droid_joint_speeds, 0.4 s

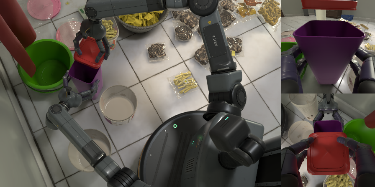R joints -51 126 34 85 146 -63 10, 675 -354 357, 5 50 -87, 99 -11 0, 67, tips 22 -51 176, 22 35 174, -22 75 175, -22 -76 175. L joints 45 -9 -31 47 87 -70 7, 686 -265 226, -13 -94 -30, -99 13 0, 120, tips 22 71 177, 22 -68 176, -22 -67 176, -22 69 176. Torso joints 11. Camera 334 192 1632, 4 -32 -95, -95 -29 6

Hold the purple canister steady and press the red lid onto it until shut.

[-0.03, 0.11, 0.03, 0.03, 0.01, 0.06, 0.11, 0.69, 0.000, 0.026, -0.003, 0.000, -0.035, -0.008, 0.000, -0.042, -0.006, 0.000, 0.040, -0.003, 0.00, 0.00, 0.00, 0.00, 0.00, 0.00, 0.00, 0.31, 0.000, 0.000, 0.000, 0.000, 0.000, 0.000, 0.000, 0.000, 0.000, 0.000, 0.000, 0.000, 0.000]
